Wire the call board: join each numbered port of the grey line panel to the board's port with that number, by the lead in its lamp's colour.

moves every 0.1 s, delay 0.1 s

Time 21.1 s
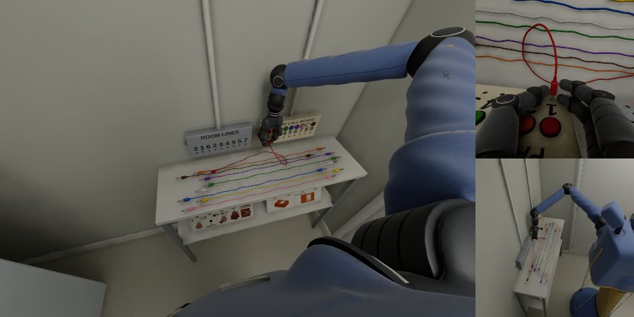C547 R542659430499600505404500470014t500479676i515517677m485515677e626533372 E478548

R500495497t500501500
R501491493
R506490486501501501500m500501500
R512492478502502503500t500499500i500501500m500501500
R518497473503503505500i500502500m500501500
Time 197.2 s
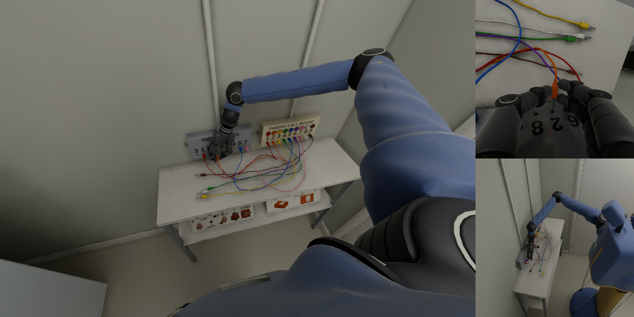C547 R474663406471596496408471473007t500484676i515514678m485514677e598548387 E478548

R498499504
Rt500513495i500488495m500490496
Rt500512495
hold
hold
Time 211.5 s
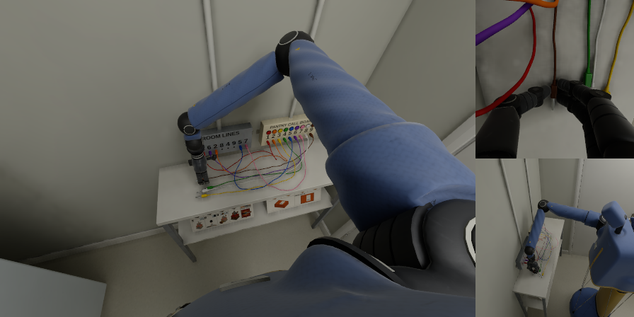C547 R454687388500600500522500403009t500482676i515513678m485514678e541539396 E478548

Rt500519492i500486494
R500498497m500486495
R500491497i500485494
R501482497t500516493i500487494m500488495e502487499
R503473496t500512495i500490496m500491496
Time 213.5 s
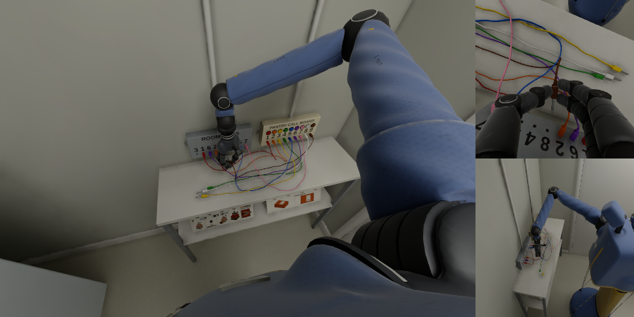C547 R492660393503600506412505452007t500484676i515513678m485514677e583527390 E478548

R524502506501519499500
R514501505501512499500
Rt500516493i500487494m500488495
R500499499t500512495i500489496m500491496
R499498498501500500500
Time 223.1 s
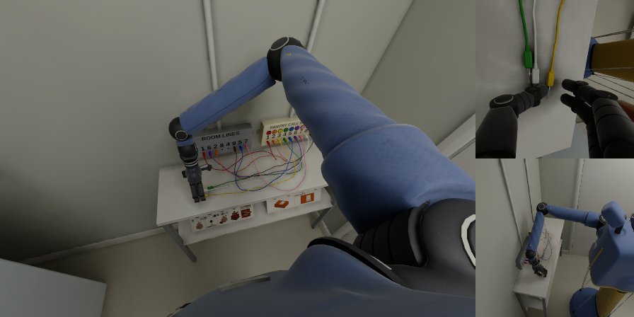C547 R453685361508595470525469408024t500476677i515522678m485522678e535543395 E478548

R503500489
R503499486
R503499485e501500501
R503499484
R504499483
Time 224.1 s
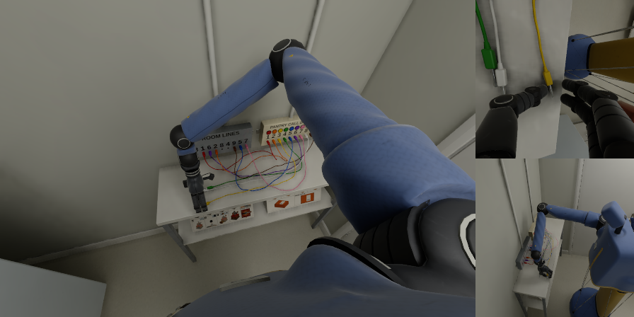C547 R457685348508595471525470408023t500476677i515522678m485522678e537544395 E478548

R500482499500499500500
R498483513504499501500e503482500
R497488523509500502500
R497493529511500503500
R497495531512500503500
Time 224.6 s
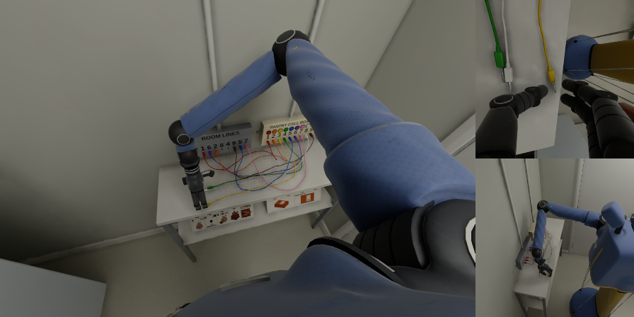C547 R457679351506597477526476407023t500476677i515522678m485522678e539538395 E478548

R497497531512500503500
R496496530512500503500
R497497525511500503500e501492499
R498497517508500502500
R499498508504500501500
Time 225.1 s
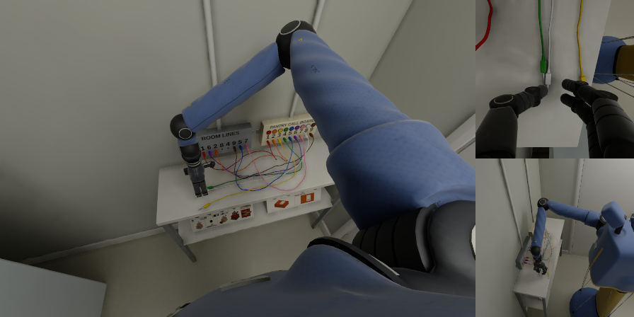C547 R455677367501600496527496404024t500476677i515522678m485522678e540533395 E478548

hold
hold
hold
R495504495489501497500
R491509493478501494500
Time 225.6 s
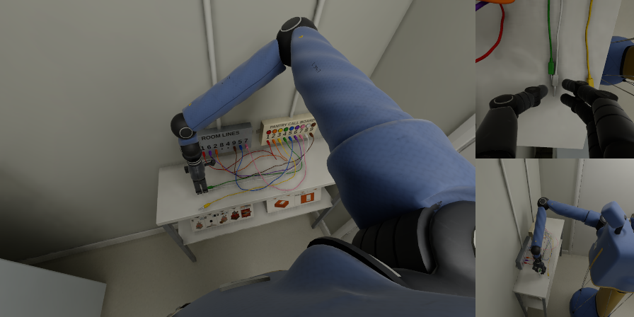C547 R455677370500600498527498404024t500476677i515522678m485522678e540532395 E478548

R490512494478501494500
R492512496484501496500
R496511496492501498500
R499508497
R501504496
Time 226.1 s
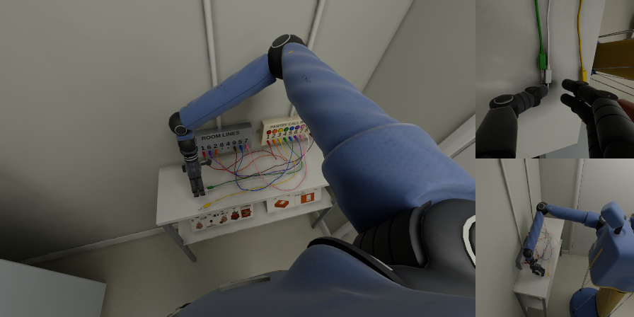C547 R452683367508595470524469408024t500476677i515522678m485522678e536541395 E478548

R501501495
R501500493e499500500
R501500491
R502500488
R504500485
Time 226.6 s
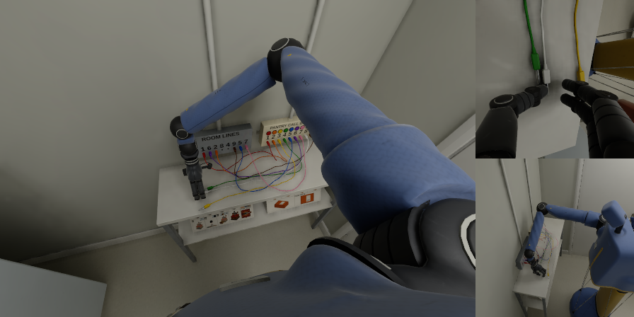C547 R453686364508595471524470408024t500476677i515522678m485522678e536544395 E478548

R504499483
R504499483
R504499484
R503497485
R502489491
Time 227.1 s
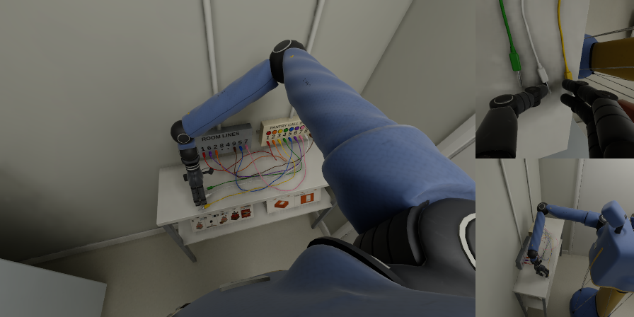C547 R455686356507595471524470408023t500476677i515522678m485522678e537545395 E478548

R501481499501500500500e503484500
R502481510511500502500e506478500
R504487515520500505500e507479499
R505491515521500505500
R504493512517500504500
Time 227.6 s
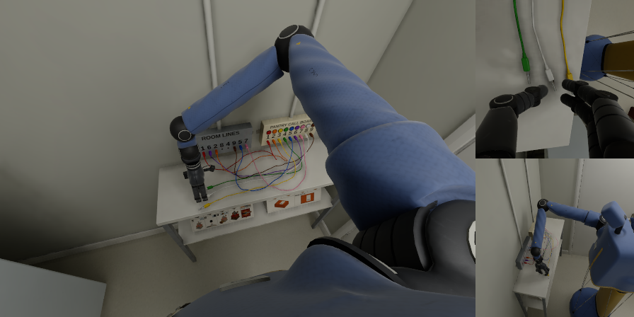C547 R456678360503599489525488404024t500476677i515522678m485522678e540536395 E478548

R501497506510500502500
R500499501
hold
R500499499
hold
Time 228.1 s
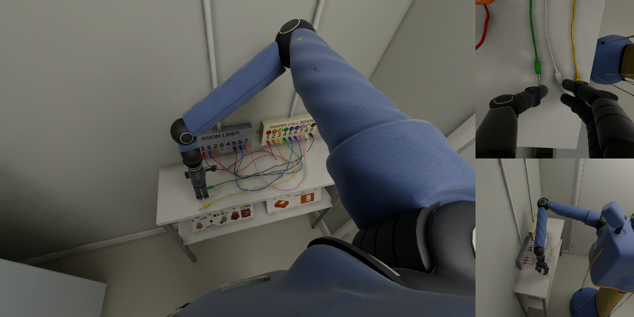C547 R457677363500600500525500403024t500476677i515522678m485522678e540533395 E478548

hold
R500499498
R500500498
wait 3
R502501499500493500500t500502499i500498499m500497499
R505504498500486500500t500510497i500493498m500492498
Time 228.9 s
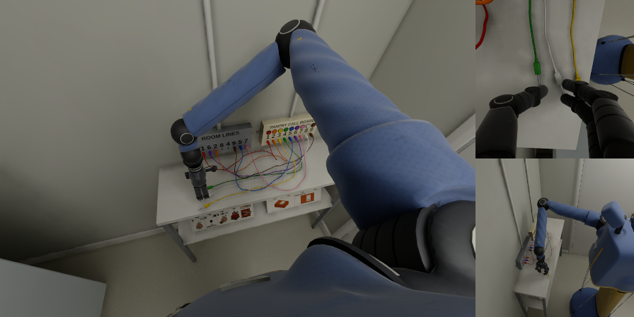C547 R457677363500600500525500403024t500476677i515522678m485522678e540533395 E478548

R506505498500483500500t500503499i500498499m500497499
R506505498500483500500t500510497i500492498m500492498
R506505498499483500500t500500501i500500501m500499500
R506505498499484500500t500506498i500495499m500494498
R504507498500487500500t500494503i500504502m500505502e503501501
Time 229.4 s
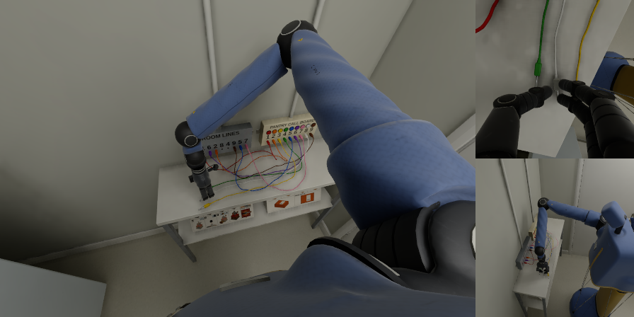C547 R460680363500600500551500414008t500485674i515516676m485515676e541533395 E478548

R503509498500490501500
R501511498t500494502e504512501
R501512499500498500500e505521501
R500509499e506522501
R499505499e507518501
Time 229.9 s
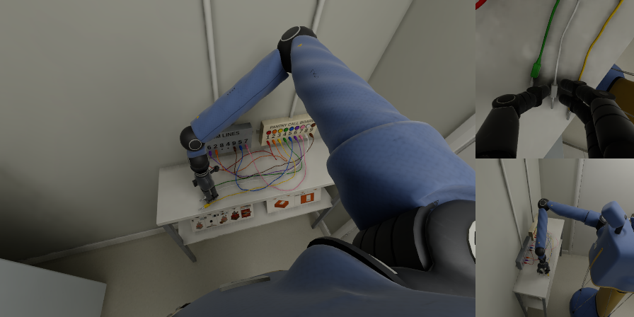C547 R462686362500600499564500423017t500479677i515519678m485519678e543538395 E478548

Re505513501
hold
hold
Rt500499501
hold
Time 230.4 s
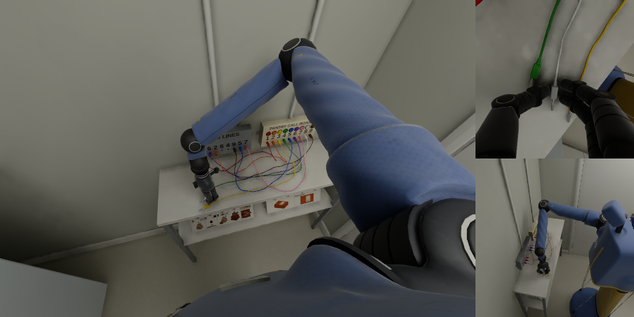C547 R462689363500600500564500423017t500480676i515519678m485519678e544544396 E478548

R499500498
R499497498
R498498498
R497500498500499500500
R498502497
R499503498500499500500
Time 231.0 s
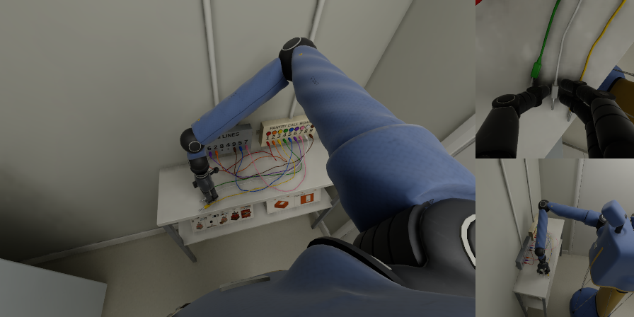C547 R461688362500600500564500423018t500479677i515520678m485520678e544543396 E478548

R499503498
hold
hold
Rt500505500i500495500m500495500
hold
Ri500495500m500495500
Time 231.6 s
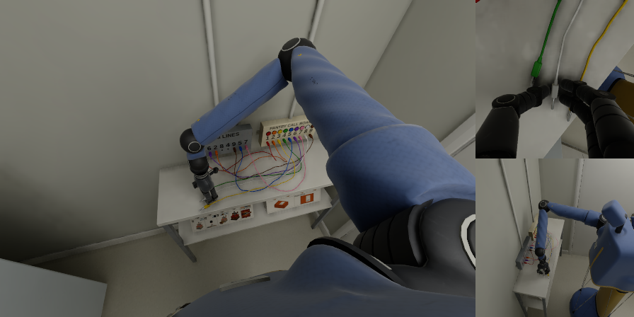C547 R461688363499600500565500424016t500480677i515519678m485519678e544544396 E478548

Rt500505500i500495500m500495500
Rt500501500i500499500m500499500
Rt500508497i500494498m500494498
Rt500515493i500488495m500489495
Rt500520490i500484493m500485493
R500499498t500519491
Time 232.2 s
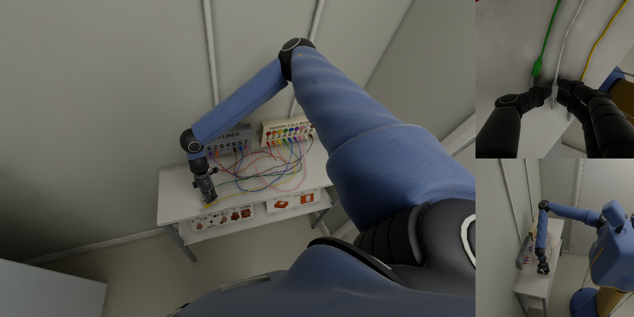C547 R461688362499600500565500424008t500484676i515515678m485514678e544544396 E478548

R501491497
R501480498500501500500
R501470501500502500500t500513495i500489496m500490496
R501464510499508500500e515477499
R501458526497517501500e526474498
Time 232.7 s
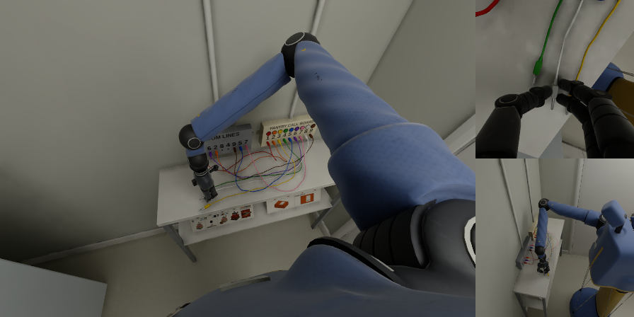C547 R462682362499600500564500423007t500484676i515514678m485513678e546539395 E478548

R504457538496524502500t500515493i500488495m500489495
R509460542495528502500t500517493i500486495m500487495
R512471534495529502500t500519491i500485493m500486494
R511484521495529502500
R509494510496528502500e528508497
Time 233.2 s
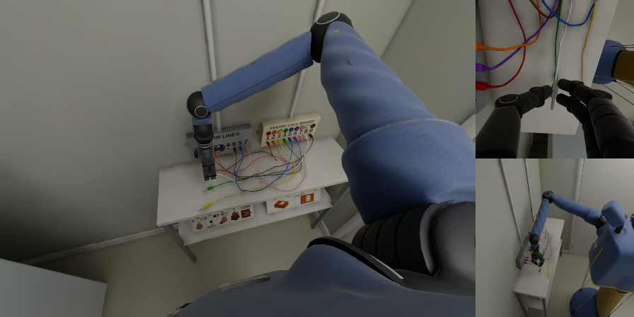C547 R465662379495600494527495404007t500484676i515515678m485513678e565529394 E478548

R509497507496528502500i500485494e526509496
R510498506496529502500e531511496
R512499506496529502500e532515495
R514499506496529502500e533513494
R515501506495529502500e535513493
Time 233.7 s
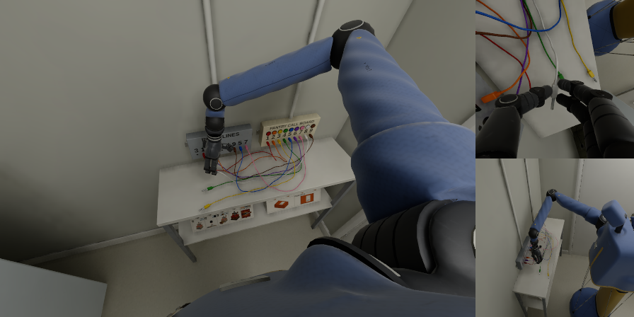C547 R470661384486599491475487404007t500485676i515514678m485513677e580534392 E478548

R514500506495529503500
R514502505496528502500
R514501505496528502500
R514500505496529502500
R514501506496529502500
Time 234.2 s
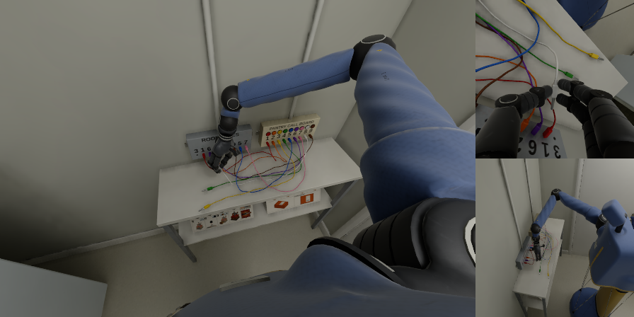C547 R478662388478597492431478431007t500485676i515514678m485513677e596541388 E478548

R514502505496529503500
R512502505496525502500
R510501503497520502500
R505500502498513501500e511500496
Rt500516493i500486495m500488495e505496499
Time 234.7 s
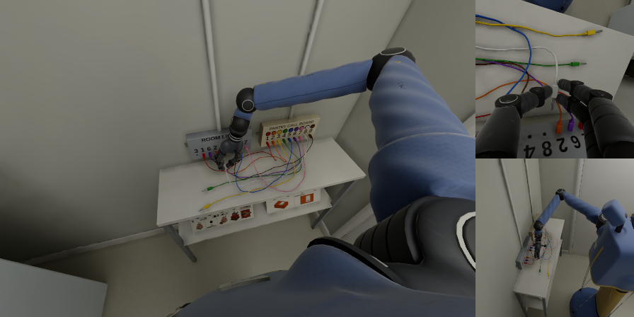C547 R484663392471596497409471472007t500485676i515514678m485513677e609547382 E478548

Rt500512495i500489496m500490496
hold
hold
R499499508500498500500t500513495
R497498518500496500500
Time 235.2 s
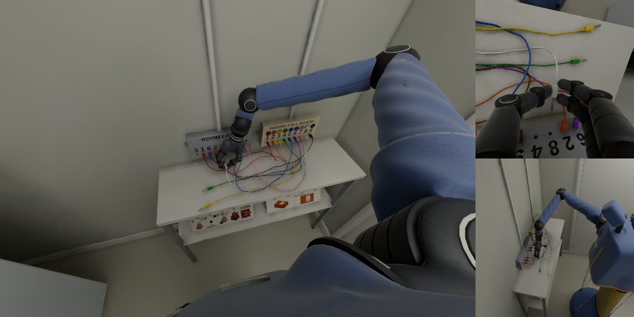C547 R485663392470595497407470476007t500484676i515515678m485513678e610545382 E478548

R494498527501495500500
R492498531501494500500
R493498527e488497505
R495498520
R496498513
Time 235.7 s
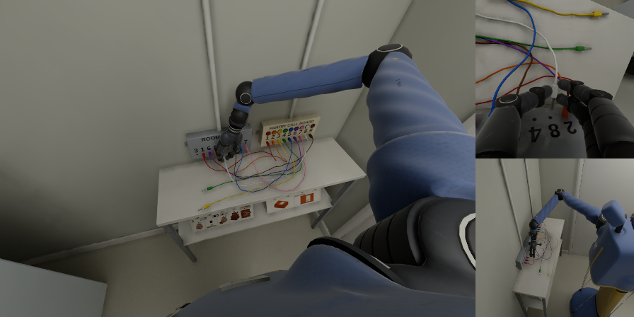C547 R483663405470595495410470469007t500484676i515515678m485513678e605544384 E478548

R497498509
R497498506
R498499504
hold
R499498500
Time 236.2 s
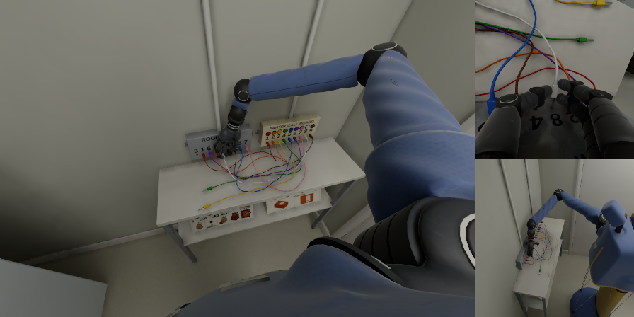C547 R481663411470595495410471469007t500484676i515515678m485513678e603544385 E478548

hold
hold
hold
hold
R499497499
hold
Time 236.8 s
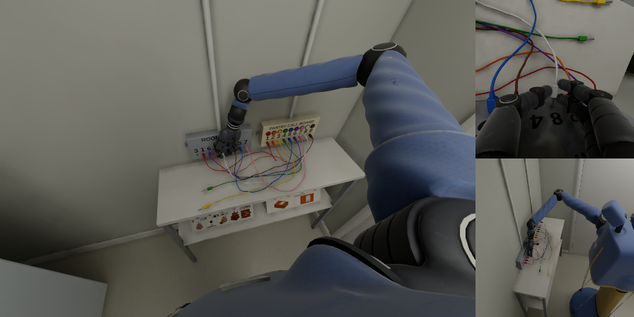C547 R481663411470595496410471469007t500484676i515515678m485513678e603544385 E478548

hold
Rt500514494i500488495
Rt500516493i500486494m500488495
R499498499t500519491i500484493m500486494
R498497502
R498497504
R497497506
R497497506
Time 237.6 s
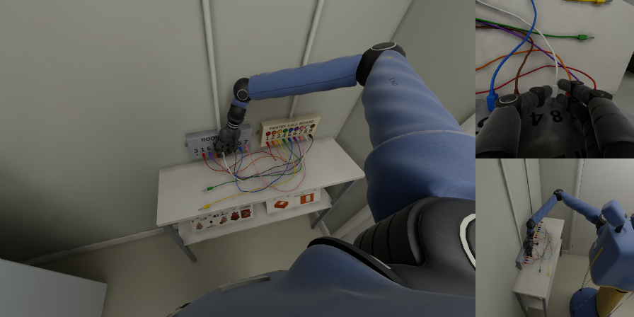C547 R481663412471595495410471469007t500484676i515514678m485513678e602544386 E478548

hold
hold
hold
Rt500510496i500492497m500493497
Rt500501500i500499500m500499500
Rt500498500i500501500m500501500
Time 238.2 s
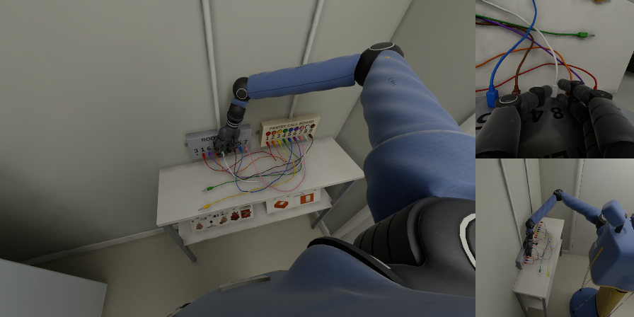C547 R480663414471595495410471469008t500484676i515515678m485513678e601544386 E478548

Rt500497500i500502500m500503500
Rt500497499i500503499m500504499
Rm500503500
Ri500502500m500503500
Rt500499500m500503500
R501496497t500499501i500502501
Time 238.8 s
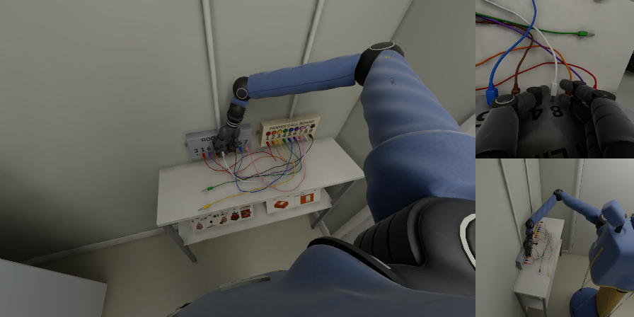C547 R480662414470595496410471469016t500480676i515518677m485517678e601544386 E478548

R503491494
R505489489501501496500m500501501
R506491484504502491500
R506495480507503487500e477483508
R506497478508504484500e468483510
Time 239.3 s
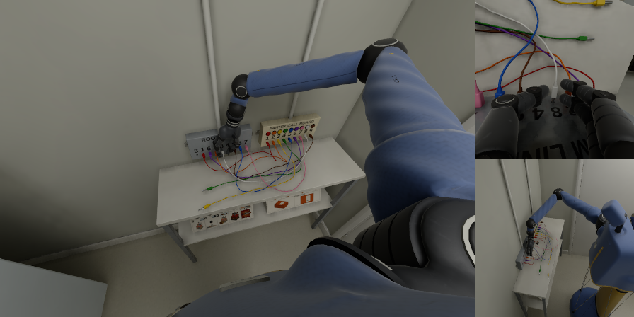C547 R482659410476597498408476470019t500478677i515520678m485520678e601541386 E478548

R507498479509505483500e462484511
R507501480508505483500
R506503487507503487500
R505512494
R504513502
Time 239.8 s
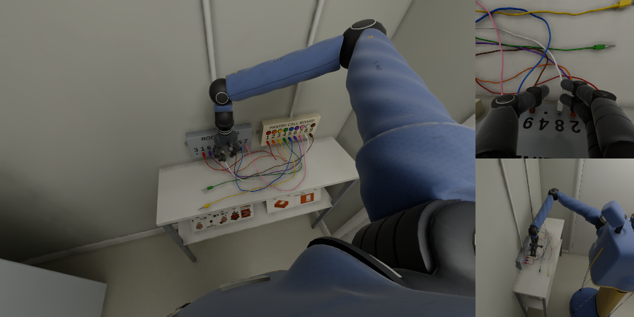C547 R487658402501599513403505475019t500479677i515520678m485520678e584532391 E478548

R501506508500501499500
R498500510
R496498511
R495497512m500499500
R495497514
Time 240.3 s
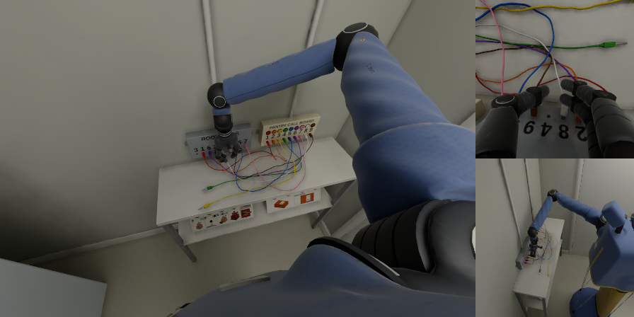C547 R488662405504599513403507475019t500479677i515520678m485520678e581535392 E478548

R495498515501501500500
R495499513
R496499512m500503501
R496499512
hold
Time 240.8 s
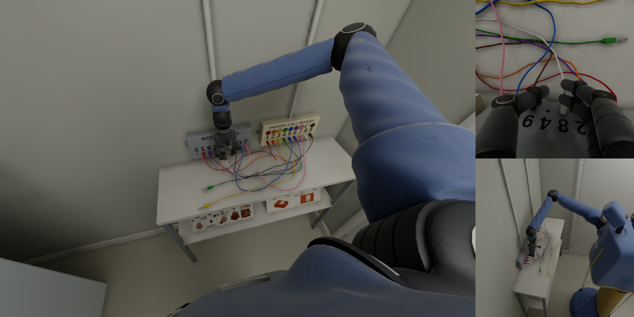C547 R487661409504599512404507474018t500478677i515520678m485518677e580535393 E478548

Rm500503502
Rm500504502
R496498506t500499500i500502500m500506502
R496496495m500507503
R494494481502502501500i500501500m500507503
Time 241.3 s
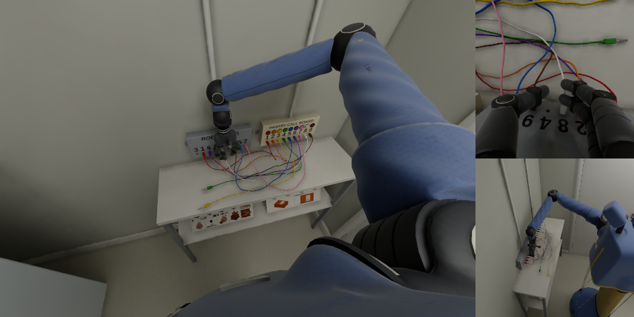C547 R486661409504599512404507473018t500478677i515520678m485518677e580535394 E478548

R492492466501498500500t500499500m500508503e495492500
R489493460500489499500e485479501
R483493465499479499500m500499499e480478501
R478495472498473499500m500496498
R477500475497470498500
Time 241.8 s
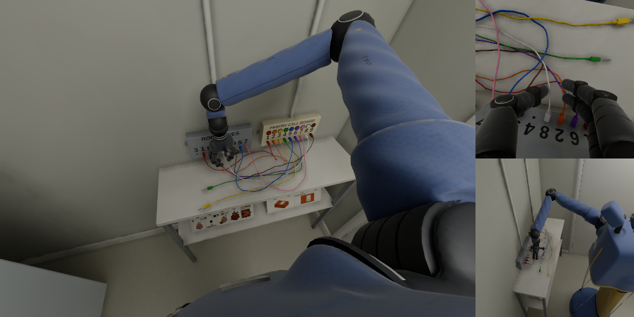C547 R482658394502599513409508459024t500477677i515521678m485525680e574527392 E478548

R476500477497470498500
R476500477497470498500
R477500477497470499500e480498502
R479502478497470499500e483506502
R481506480497470499500e487513503
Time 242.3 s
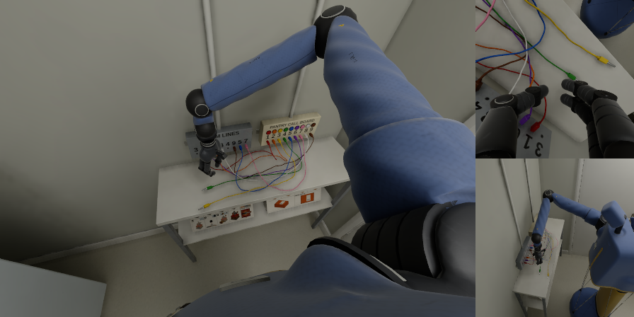C547 R470659382500600509444507418022t500477677i515521678m485522678e563526394 E478548

R484511483497470498500e486513503
R486513487497470499500e486508502
R489518489497470499500
R492522492498470499500
R495526495498470499500
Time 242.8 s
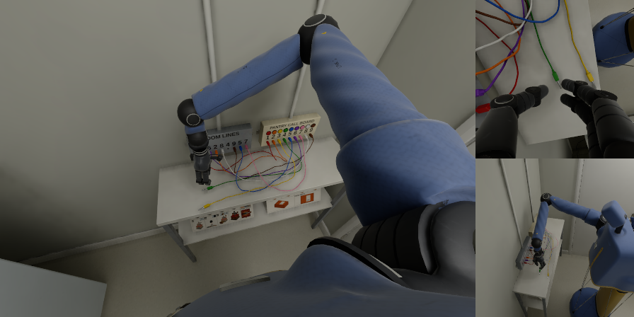C547 R462666375499600503496503400022t500477677i515521678m485522678e554531395 E478548

R497524497498473499500
R499520498498479499500e494508501
R500513499499487500500
R499505499500494500500
hold
